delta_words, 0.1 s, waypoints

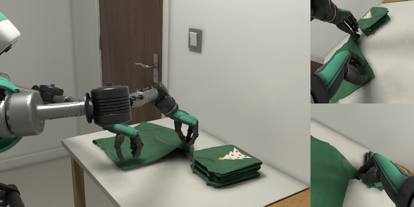R 116 520 1187, 6 100 -1, 97 -6 22, 0, tips 14 39 124, 21 51 126, 4 49 125, -13 47 122, -27 49 109. L -87 550 1122, 5 100 -2, -91 4 -41, 34, tips 15 -22 125, 21 -71 125, 4 -71 125, -13 -72 121, -28 -74 109. Base. Camera 593, 0 30 95, 100 -1 0

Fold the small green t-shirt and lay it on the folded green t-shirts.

R right 0 tipaway 0t505534482i498479490m501491495r500500500l499500500 L right 1 down 19 near 1 ccw 1 close 1t500500500i500500500m500500500r500500500l500500500 B500500500
